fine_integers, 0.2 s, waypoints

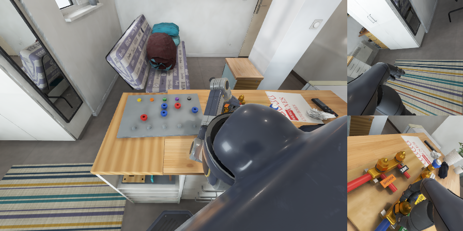R 258 -663 988, 1 0 -100, -47 -88 -1, 23, tips 16 28 124, 24 66 125, 6 66 125, -10 42 56, -22 41 51. L 422 329 1065, 0 0 -100, -100 0 0, 96, tips 15 12 123, 21 -106 124, 4 -106 125, -13 -107 122, -28 -104 102. Base. Head -45 48. Camera 89 -56 1549, 47 -47 -74, -71 -71 0
25768,-66317,98762,-30450,7569,-81,2290,1621,2833,12401,2392,6611,12497,599,6635,12460,-993,4178,5646,-2172,4094,5147,42201,32918,106506,22202,-22202,-20,9600,1502,1201,12308,2110,-10567,12423,399,-10620,12530,-1255,-10690,12155,-2815,-10437,10222,0,0,0,-7839,8369

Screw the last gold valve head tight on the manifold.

25669,-66309,98787,-29749,10219,4,835,1621,3933,12101,2292,6011,12297,599,6135,12260,-999,4205,5594,-2118,4068,5176,42203,32913,106500,22207,-22207,-28,9600,1502,1199,12308,2110,-10567,12423,399,-10620,12530,-1255,-10691,12154,-2815,-10437,10222,-7,12,0,-7830,8366
